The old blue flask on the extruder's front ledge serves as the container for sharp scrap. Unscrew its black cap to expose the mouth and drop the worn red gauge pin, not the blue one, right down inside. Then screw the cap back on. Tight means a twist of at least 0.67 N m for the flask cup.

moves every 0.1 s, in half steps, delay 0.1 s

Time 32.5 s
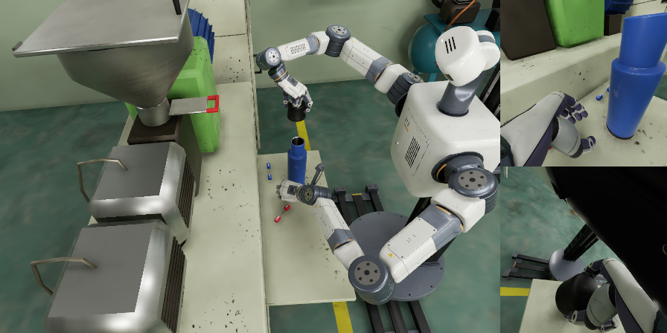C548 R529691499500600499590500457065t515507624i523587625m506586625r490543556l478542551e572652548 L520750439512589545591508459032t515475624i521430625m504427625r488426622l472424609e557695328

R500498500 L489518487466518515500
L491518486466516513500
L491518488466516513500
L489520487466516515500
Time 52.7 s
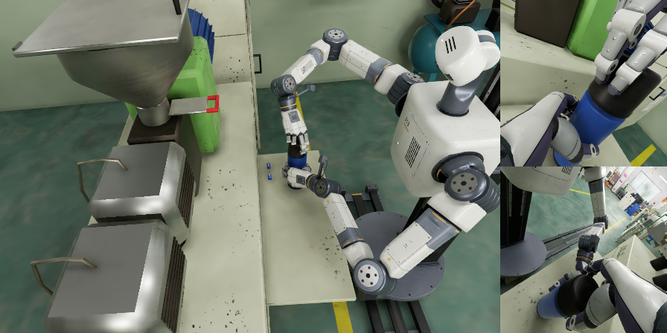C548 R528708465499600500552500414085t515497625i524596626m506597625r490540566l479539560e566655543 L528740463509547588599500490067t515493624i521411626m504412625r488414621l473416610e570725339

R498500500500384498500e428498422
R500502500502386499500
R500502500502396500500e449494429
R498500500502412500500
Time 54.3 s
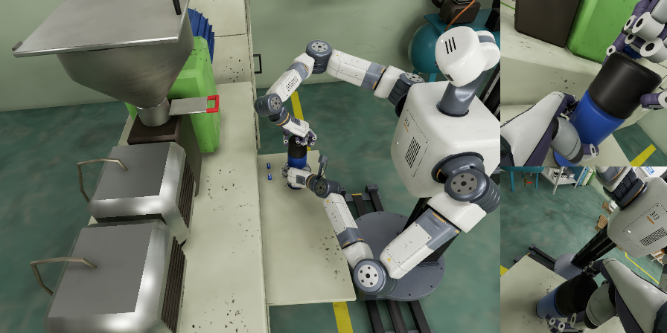C548 R528709464500600500600500498070t515504625i523590626m506588625r490540566l479539560e550655525 L528740463509547588599500490067t515493624i521411626m504412625r488413621l473416610e570725339

R498500500500522500500i500497500
R500500500500548500500i500497500e518500529
R500500500500578502500t500509500m500496499
R500500502500602502500t501527498i499489500m499487498r500501498l500500498e552498570
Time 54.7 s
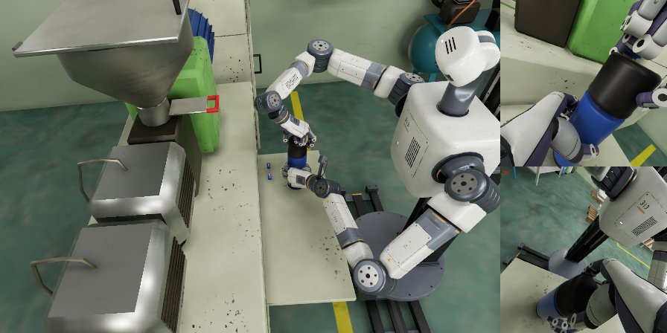C548 R528709464500600500595500468070t515504625i524588626m507588625r490540566l479539560e554655530 L527740463509547588599500490067t515493624i521411626m504412625r488413621l473416610e570725339

R500500502500616500500t503543492i499480498m499479496r500500497l501500497
R500500500498620500500t504546490i498477497m499477495e574498579
R500500500498618500500t504547489i498475497m500475495r500500497l501501497
R502500500498616501500r500500497e581492566
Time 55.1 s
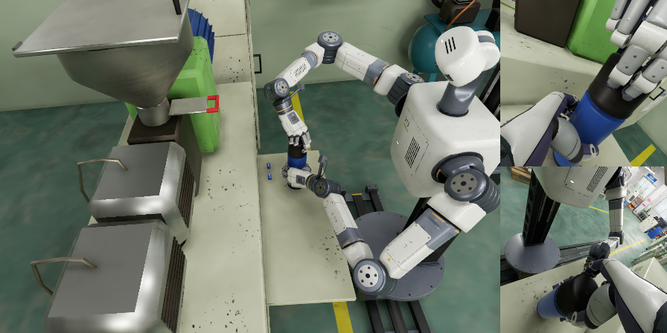C548 R527709464500600501541501409065t514507625i523587625m506586625r490540562l479539556e568655545 L527740463509547588599500490066t515493624i521411626m504412625r488413621l473416610e570725339

R500500500500610502500t504547488l500500498
R502500500500600502500r500500497l500500498e563474537
R500500500498592500500
R502500500498584500500r500501497l500501498e538470515
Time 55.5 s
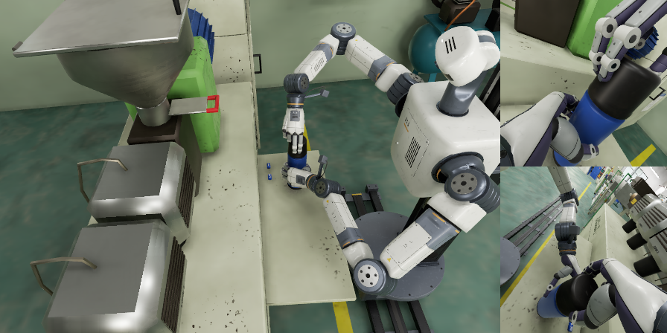C548 R527709465500600500470501405065t514507625i524587626m506587625r491540559l479540554e580651553 L527740463509547588599500490066t515493624i521411626m504412625r488413621l473416610e570725339

R500500500500578502500 Lt502454488l500501500
R502502499501576502500e510488502
R502502499500578500500t506546488r499501499l500501498e494510499
R498500501500582500500e477522493
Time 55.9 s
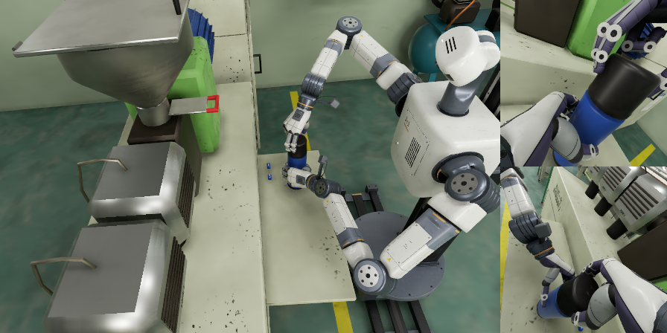C548 R528709464500600500426500433064t504508623i526585626m508588625r490541557l479541552e583649554 L528740463510547588599500489066t514492624i521411626m504411626r488413621l473417610e570725339

R495500503500590500500t518546489m497474494r499501499
R496500501500600500500t523546489r500501499 Lt505456489m500518497r500508500
R500500500500490500500t528546489m496473493 L500500500500500500500
Rt529548488r500501499 Lt509457490i497527497r500506500
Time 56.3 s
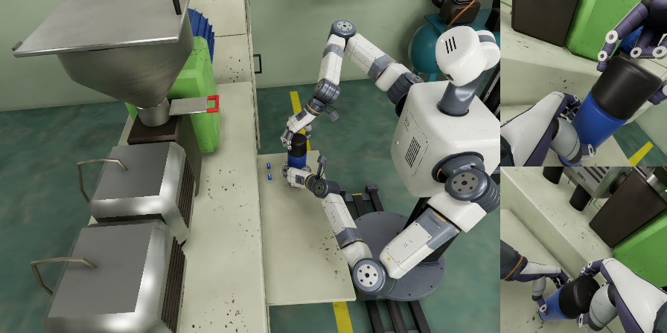C548 R528709464501600500405501470064t505506624i525584626m507586625r490542556l478541551e577649551 L528739462512547588599499487061t511489624i522412626m504414625r488419621l473417610e568723338

Ri496478496m498476494 Lt510458489r500499500
Rt513549487m500479495 Lr500497500
hold
Rt508549487 L498500500500500500500t512457489m501513498r500503500
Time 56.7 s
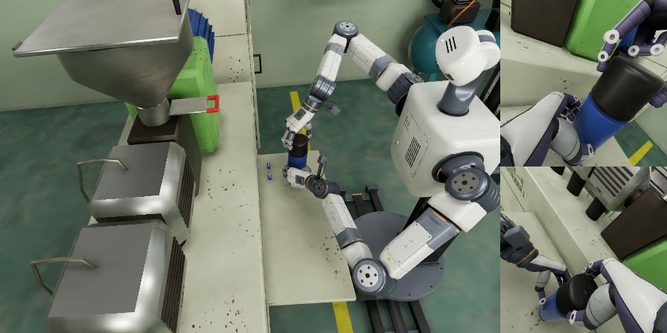C548 R528709465501600501412501452065t518505624i523585626m505584625r490543556l478541551e581651553 L528739462512547588599500487061t510489624i522412626m504414625r488418621l473417610e569723338

Lr500506500
hold
Rt506549488 L500500502t512457489r500497500
hold
